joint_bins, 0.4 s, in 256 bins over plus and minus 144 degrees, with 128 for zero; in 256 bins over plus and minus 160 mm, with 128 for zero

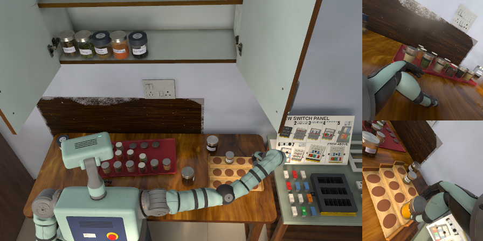R joints 25 77 41 42 119 -121 -25, 389 -716 925, 1 2 -100, 92 38 2, 40, tips 13 13 104, 17 65 105, 3 65 105. L joints -21 11 -15 128 62 -34 34, 347 84 748, 24 -91 -34, -97 -26 0, 66, tips 13 0 104, 18 -78 106, 3 -78 105. Torso joints 166. Base. Camera -560 -408 2267, 68 5 -73, 4 -100 -4

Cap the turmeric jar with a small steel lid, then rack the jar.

126 124 129 128 123 134 123 80 128 128 128 128 128 128 128 128 128 128 128 128 128 128 128 128 208 128 128 128 128 128 128 128 128 128 128 128 128 128
